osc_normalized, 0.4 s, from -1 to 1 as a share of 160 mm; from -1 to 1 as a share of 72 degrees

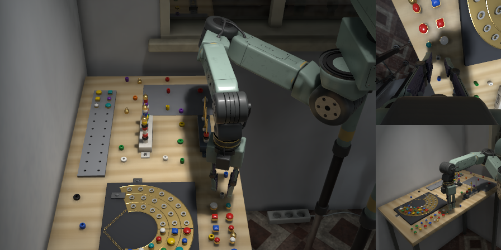R 522 152 845, 0 1 -100, 96 -27 0, 27. Camera 652 953 1731, -4 -76 -65, -100 3 2

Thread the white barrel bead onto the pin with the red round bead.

[-0.001, -0.003, -0.041, 0.000, 0.000, 0.000, 0.54]
